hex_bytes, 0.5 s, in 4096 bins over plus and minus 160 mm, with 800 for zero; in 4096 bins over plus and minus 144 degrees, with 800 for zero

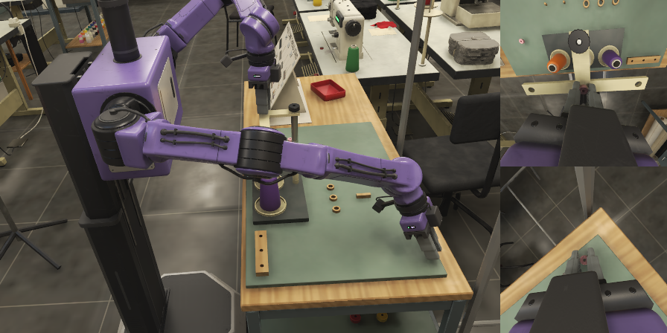R 368 752 694, 41 88 -23, -50 0 -87, 17. L -3 505 1001, -1 100 0, -25 0 -97, 17. Base. Camera 1589, -4 57 82, 100 8 0

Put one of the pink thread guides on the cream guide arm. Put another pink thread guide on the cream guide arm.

8778015EE800800800FFF80280182B800800800FFF800800800
